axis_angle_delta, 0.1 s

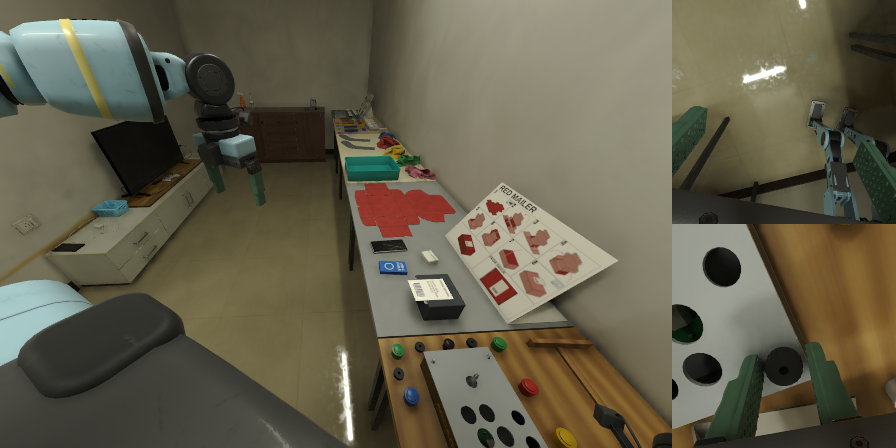R 328 -300 70, 0 0 -100, 35 -94 0, 33. L 419 425 413, 0 0 -100, 0 -100 0, 110. Base. Camera 129 40 648, 72 37 -59, 45 -89 0

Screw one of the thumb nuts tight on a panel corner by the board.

right position: 0.0 0.0 0.1; rotation: 0.00 0.00 1.00 27.5
left position: 0.0 0.0 0.0
base: 0.0 0.0 0.0
